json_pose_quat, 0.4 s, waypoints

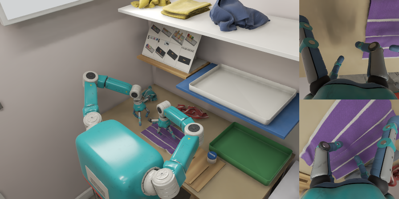R 440 123 46, 3 11 -99, 100 3 4, 44, tips 0 -29 123, 94 0 110, 0 29 123, -92 0 112. L 429 322 68, 9 -4 -100, 68 -73 9, 44, tips 0 29 123, 96 0 109, 0 -28 123, -96 0 108. Base. Camera -340 -722 1153, 51 62 -59, 73 -68 -8
{"right": {"position": [0.440, 0.123, 0.046], "rotation": [0.027, -0.696, -0.716, -0.051], "gripper": 0.044, "thumb": [0.000, -0.029, 0.123], "index": [0.094, 0.000, 0.110], "middle": [0.000, 0.029, 0.123], "ring": [-0.092, 0.000, 0.112]}, "left": {"position": [0.429, 0.322, 0.068], "rotation": [0.033, 0.930, 0.364, 0.034], "gripper": 0.044, "thumb": [0.000, 0.029, 0.123], "index": [0.096, 0.000, 0.109], "middle": [0.000, -0.028, 0.123], "ring": [-0.096, 0.000, 0.108]}, "base": [0.000, 0.000, 0.000]}

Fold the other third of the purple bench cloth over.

{"right": {"position": [0.414, 0.088, 0.052], "rotation": [0.021, -0.848, -0.529, -0.039], "index": [0.097, 0.000, 0.107], "ring": [-0.095, 0.000, 0.109]}, "left": {"position": [0.410, 0.286, 0.064], "rotation": [0.019, 0.966, 0.258, 0.023], "middle": [0.000, -0.029, 0.123]}}
